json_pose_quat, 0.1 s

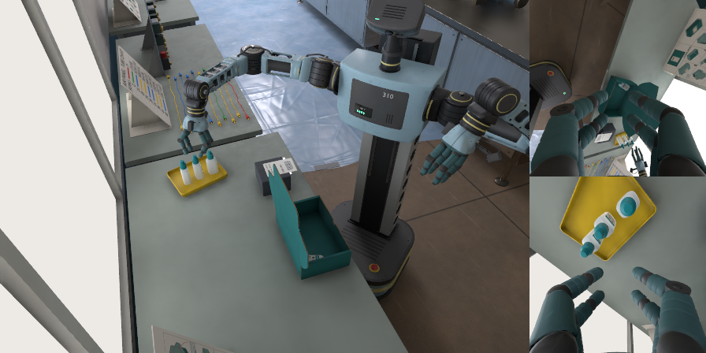R 524 -490 961, 32 4 -95, -36 93 -8, 37, tips 18 -27 131, 19 27 131, -19 27 131, -19 -27 131. L 416 281 1147, 40 -27 -88, 87 -19 46, 26, tips 19 21 131, 19 -21 131, -19 -21 131, -19 20 131. Base. Camera 1206 387 1820, -56 -47 -68, -59 80 -6
{"right": {"position": [0.524, -0.490, 0.961], "rotation": [0.162, -0.186, 0.969, -0.009], "gripper": 0.037, "thumb": [0.018, -0.027, 0.131], "index": [0.019, 0.027, 0.131], "middle": [-0.019, 0.027, 0.131], "ring": [-0.019, -0.027, 0.131]}, "left": {"position": [0.416, 0.281, 1.147], "rotation": [0.237, 0.768, 0.589, 0.080], "gripper": 0.026, "thumb": [0.019, 0.021, 0.131], "index": [0.019, -0.021, 0.131], "middle": [-0.019, -0.021, 0.131], "ring": [-0.019, 0.020, 0.131]}, "base": [0.000, 0.000, 0.000]}

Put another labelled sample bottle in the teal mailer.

{"right": {"position": [0.540, -0.552, 0.945], "rotation": [0.173, -0.091, 0.981, 0.008], "thumb": [0.018, -0.026, 0.131]}, "left": {"position": [0.416, 0.280, 1.147], "rotation": [0.237, 0.768, 0.589, 0.079], "middle": [-0.019, -0.021, 0.132], "ring": [-0.019, 0.021, 0.131]}}
